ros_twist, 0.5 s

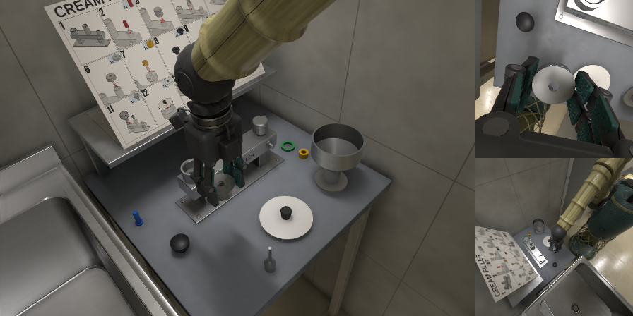R 677 -197 189, 1 1 -100, -11 -99 -1, 51. Camera 341 87 666, 51 -51 -69, -75 -66 -7

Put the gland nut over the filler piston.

twist: {linear: {x: 0.108, y: -0.183, z: 0.120}, angular: {x: 0.00, y: 0.00, z: 0.00}}
gripper: {position: 0.043}
